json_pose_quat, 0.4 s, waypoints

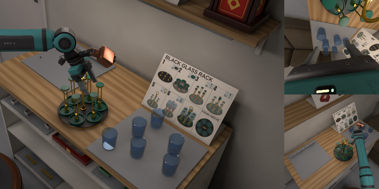R 404 -532 265, 10 -46 -88, 98 21 0, 84. Base. Camera -449 -1083 1064, 73 27 -63, 43 -90 11
{"arm": {"position": [0.404, -0.532, 0.265], "rotation": [0.187, 0.608, 0.757, -0.150], "gripper": 0.084}, "base": [0.000, 0.000, 0.000]}

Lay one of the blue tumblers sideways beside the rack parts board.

{"arm": {"position": [0.338, -0.608, 0.162], "rotation": [0.360, 0.396, 0.827, -0.171], "gripper": 0.092}}
